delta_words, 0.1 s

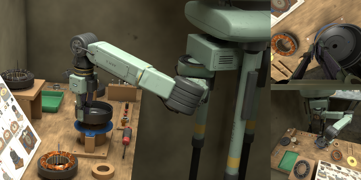R -138 633 1378, -1 100 0, 56 0 83, 9. Base. Camera 768, 2 36 93, 100 -6 0

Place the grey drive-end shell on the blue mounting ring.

R left 1 down 10 away 1 tipaway 1 tipright 1 close 9 B500500500
